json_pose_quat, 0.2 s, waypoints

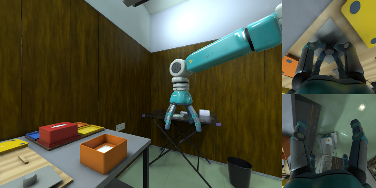R 594 -154 125, 0 2 -100, -83 -56 -1, 126, tips 0 -73 123, 72 0 123, 0 73 123, -72 0 123. L 498 638 25, 1 0 -100, 91 -42 1, 26, tips 0 19 123, 20 0 124, 0 -20 124, -20 0 124. Base. Head 0 0. Camera 168 0 241, 100 0 0, 0 -100 0
{"right": {"position": [0.594, -0.154, 0.125], "rotation": [0.008, -0.883, 0.470, 0.003], "gripper": 0.126, "thumb": [0.000, -0.073, 0.123], "index": [0.072, 0.000, 0.123], "middle": [0.000, 0.073, 0.123], "ring": [-0.072, 0.000, 0.123]}, "left": {"position": [0.498, 0.638, 0.025], "rotation": [0.001, 0.844, 0.536, 0.004], "gripper": 0.026, "thumb": [0.000, 0.019, 0.123], "index": [0.020, 0.000, 0.124], "middle": [0.000, -0.020, 0.124], "ring": [-0.020, 0.000, 0.124]}, "base": [0.000, 0.000, 0.000], "head": [0.001, 0.002]}

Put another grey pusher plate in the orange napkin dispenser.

{"right": {"thumb": [0.000, -0.072, 0.123], "index": [0.072, 0.000, 0.124], "ring": [-0.073, 0.000, 0.123]}, "left": {"gripper": 0.007, "thumb": [0.000, 0.013, 0.121], "index": [0.013, 0.000, 0.120], "middle": [0.000, -0.012, 0.120], "ring": [-0.012, 0.000, 0.120]}, "base": [0.000, 0.000, 0.001]}
